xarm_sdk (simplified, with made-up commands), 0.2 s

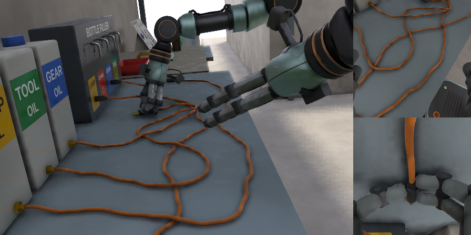R 501 -226 4, 37 16 -92, -25 97 7, 9, tips 0 -14 129, 12 11 129, -12 12 131. L 341 216 142, 37 -77 -53, -90 -44 0, 126, tips 0 75 145, 12 -74 147, -12 -74 147. Base. Camera 492 712 301, -8 -94 -32, -99 11 -10
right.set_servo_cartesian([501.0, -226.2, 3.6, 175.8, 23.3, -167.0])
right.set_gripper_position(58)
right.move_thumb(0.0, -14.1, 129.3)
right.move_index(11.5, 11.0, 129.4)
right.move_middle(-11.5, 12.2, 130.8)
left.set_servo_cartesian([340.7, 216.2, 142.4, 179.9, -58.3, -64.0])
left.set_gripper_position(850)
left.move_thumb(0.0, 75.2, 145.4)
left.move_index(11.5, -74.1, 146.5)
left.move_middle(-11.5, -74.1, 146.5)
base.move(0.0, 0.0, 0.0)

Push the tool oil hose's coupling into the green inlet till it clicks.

right.set_servo_cartesian([498.9, -227.7, 6.5, 175.9, 23.1, -167.0])
right.set_gripper_position(0)
right.move_thumb(0.0, 10.7, 109.1)
right.move_index(11.5, -8.7, 116.9)
right.move_middle(-11.5, -10.9, 115.6)
left.set_servo_cartesian([341.3, 215.9, 142.3, 179.8, -58.3, -63.9])
base.move(0.1, 0.0, 0.0)
